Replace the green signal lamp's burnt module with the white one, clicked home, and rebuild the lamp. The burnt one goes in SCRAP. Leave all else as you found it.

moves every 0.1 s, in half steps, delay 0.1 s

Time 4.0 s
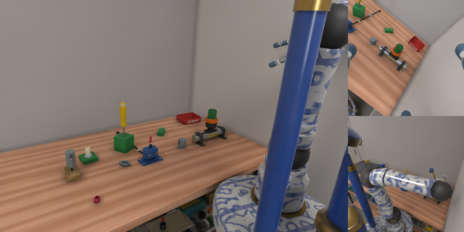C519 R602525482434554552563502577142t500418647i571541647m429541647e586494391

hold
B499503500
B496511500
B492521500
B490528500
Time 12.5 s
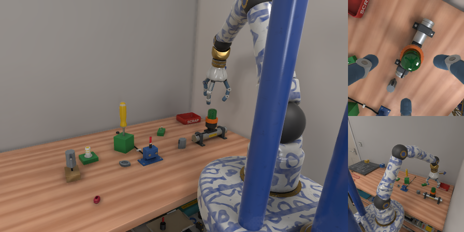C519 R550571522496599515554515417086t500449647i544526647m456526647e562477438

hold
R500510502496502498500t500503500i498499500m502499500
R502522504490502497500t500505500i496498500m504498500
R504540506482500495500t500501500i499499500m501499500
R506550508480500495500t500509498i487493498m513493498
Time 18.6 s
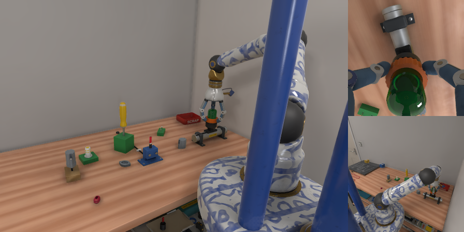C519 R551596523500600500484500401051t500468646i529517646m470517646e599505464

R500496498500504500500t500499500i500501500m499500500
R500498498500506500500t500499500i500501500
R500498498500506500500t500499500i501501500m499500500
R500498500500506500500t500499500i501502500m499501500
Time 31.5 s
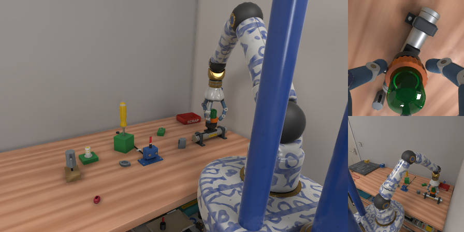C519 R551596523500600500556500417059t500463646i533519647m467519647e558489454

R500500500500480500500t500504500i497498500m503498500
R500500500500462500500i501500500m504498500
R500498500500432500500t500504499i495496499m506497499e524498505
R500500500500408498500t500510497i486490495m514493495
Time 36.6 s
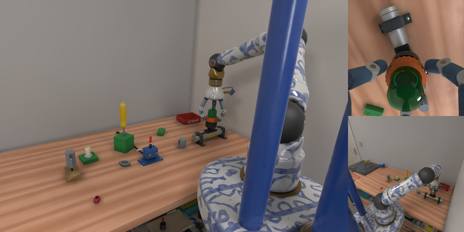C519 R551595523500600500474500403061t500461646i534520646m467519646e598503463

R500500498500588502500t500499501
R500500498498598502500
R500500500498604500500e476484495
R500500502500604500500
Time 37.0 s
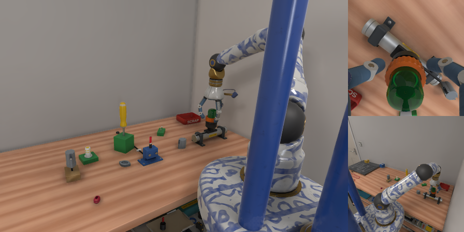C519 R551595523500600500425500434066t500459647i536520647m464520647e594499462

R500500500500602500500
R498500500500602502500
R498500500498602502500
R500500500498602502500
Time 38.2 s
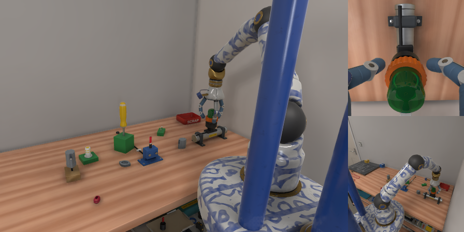C519 R551595523500600500498500600066t500459647i536520647m464521647e577491458

R500500500500602500500e480496495
R500500500500602502500
R502500500500600502500
R500500500500582500500
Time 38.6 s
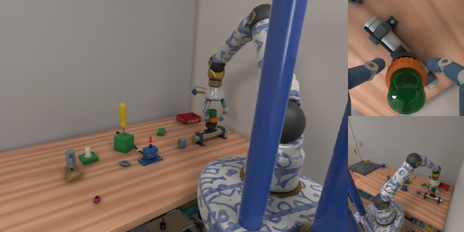C519 R551595523500600500567500574066t500459647i536520647m464521647e572490457

R500500500500560500500
R500500500500534500500
hold
hold
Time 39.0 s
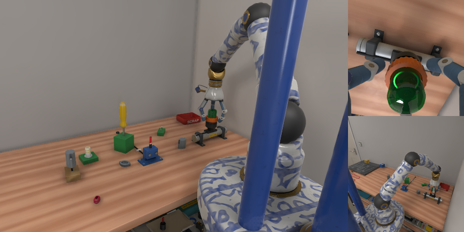C519 R551595523500600500593500536066t500459647i536520647m464521647e568489456

hold
R500498500500496500500t500506500i495497500m505497500
R500498500500494500500t500510500i491495500m509495500
R500500500500494500500t500505499i494497499m506497499
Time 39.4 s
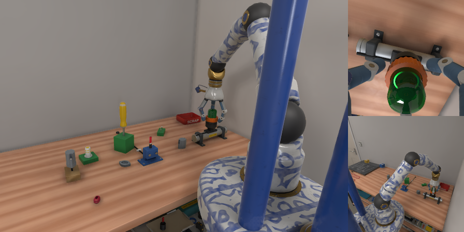C519 R551595523500600500593500536064t500460647i535520647m465520647e568489456

R500500498498492500500t500501500i499500500m501500500
R500500498498480500500t500507498i493496498m507496498
R500498500500464500500t500514496i485490495m515491495
R500498500500436500500t500518494i478486491m522488491
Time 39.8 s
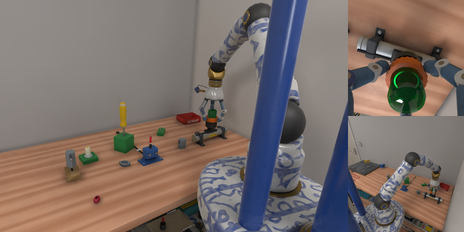C519 R551595523500600499590500544055t500465647i530518647m469518646e568489456

R500498500500410500500
R500498500502400500500i480486491m521489492
R500496500502396500500
R500496500500396500500m521490492e532508506
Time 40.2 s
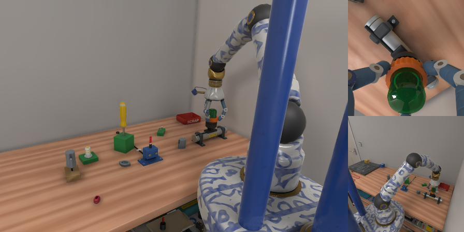C519 R551595523500600500550500587052t500467646i529518646m470516646e572490457

R500496500500398500500
R500496500500398500500
R500496500502396498500
R498496500502396500500i481485492
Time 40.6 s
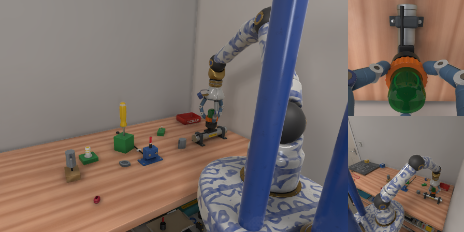C519 R551595523500600499477501597052t500467646i529518646m470516646e579492458

R498496500500396500500e532512508
R498496500500398500500
R500494500502398500500
R500494498502396500500
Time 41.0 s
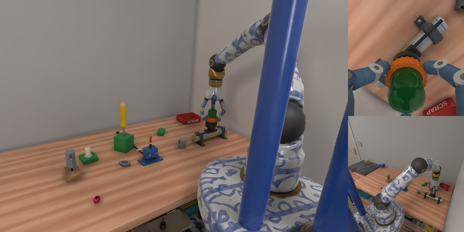C519 R551595523500600499416500555052t500466646i529517646m470516646e585494460

R498494498500396500500
R498494498500396500500e530518508
R498494498502398500500
R500494498502398500500i481485491m521491492
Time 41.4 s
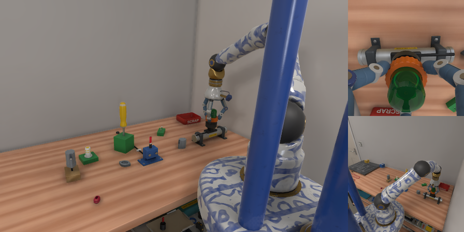C519 R551595523500600499402500481052t500466646i529517646m471516646e591497461

R500494498502398500500
R500494498502398500500
R500494498500400500500e526522507
R500492498500416500500
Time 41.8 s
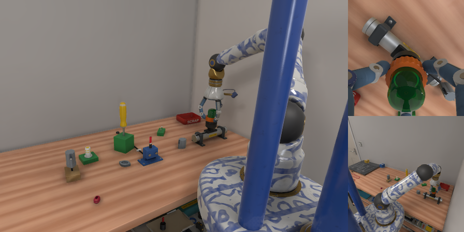C519 R551595523500600500441500419052t500466646i530517646m471517646e596501463

R500494498502438500500
R500494498502466500500
hold
hold
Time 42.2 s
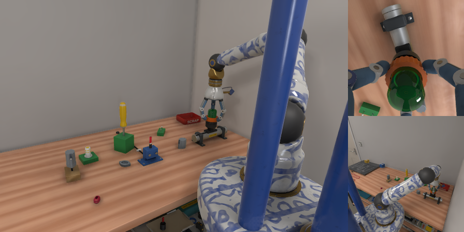C519 R550595523500600500484500401052t500466646i530516646m471517646e599504464

R500498498500500500500
hold
hold
Ri479487491m519489492
R500500500
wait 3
R500498498t500516495i481487492m518490493
R500496498500502500500t500508498i490494497m509495497
R502492498500504500500t500501500i500500501m500501500
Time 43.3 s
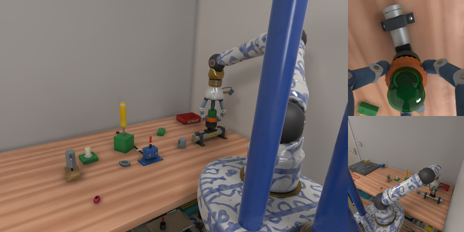C519 R550595523500600500485500401052t500466646i530516646m471517646e599504464

R502492498500506502500t500499500i501501500m499501500
R502494498500506502500t500499500i501501500m499501500
R500496500500506500500t500499499i501501499m499501499
R500498500500508500500t500498500i503502500m498501500
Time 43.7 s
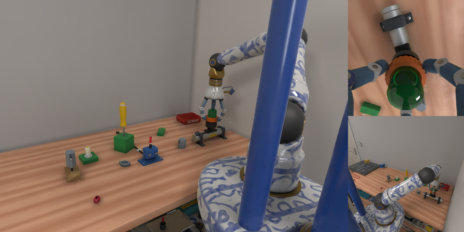C519 R551594523500600500481500402056t500463647i532517647m469518647e599503463

R500500500500520500500t500495500i504503500m495502500
R500500500500536500500
R500500500500564500500i502502500
R500500500500588500500
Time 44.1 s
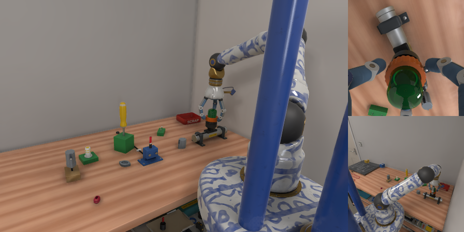C519 R551594523500600500466500406065t500459647i535519647m466520646e598502463

R500500500500600500500
R500500500498602502500e480484493
R500500500500604502500
R500500500500602500500
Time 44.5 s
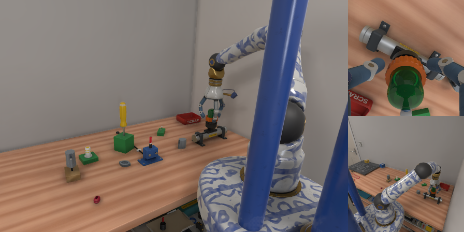C519 R551594523500600500414500449067t500458647i536520647m464521646e593498461

R498498500500602500500
R500500500498602500500
R500500500498602502500e478490495
R500500500500604502500
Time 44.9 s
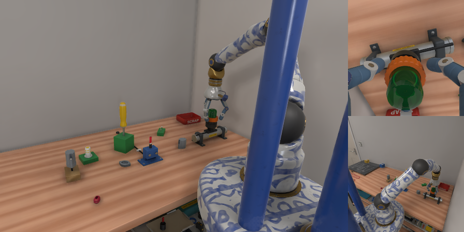C519 R551595523500600500402500522067t500458647i536520647m464521646e586495460

R500500500500602500500
R500500500498600500500
R500500500498602500500
R500500498500602500500
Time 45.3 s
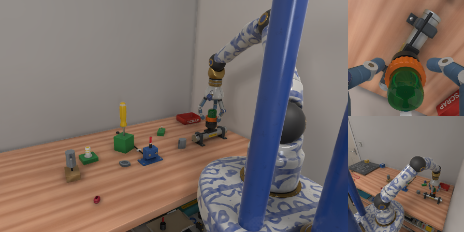C519 R551595523500600500444500583067t500458647i536520647m464521646e581492458

R500500498500602500500e480492493
R500500500500600502500
R500500500500602502500
R500500500500604500500
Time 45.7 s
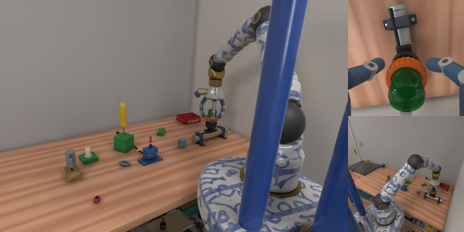C519 R551595523500600500516500599067t500458647i536520647m464521646e576491457

R500500500500604500500
R500500502500600500500
R500500500498582500500
R500500500500560500500
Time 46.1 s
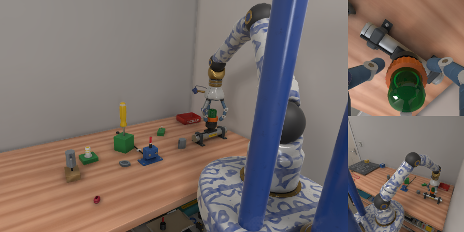C519 R551595523500600500579500561067t500458647i536520647m464521646e569489456

R500500500500534500500
R500500498500512500500
hold
hold
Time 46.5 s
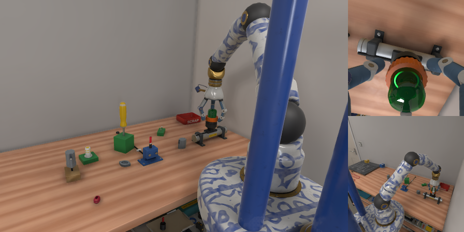C519 R551595523500600500593500536067t500458647i536520647m464521646e567489456

R502498500500496500500t500503500i497499500m502499500
Rt500509500i493496500m507496500
R500500500500494500500t500502500i497499500m502499500
R500500500500492500500t500508498i490494498m510494498
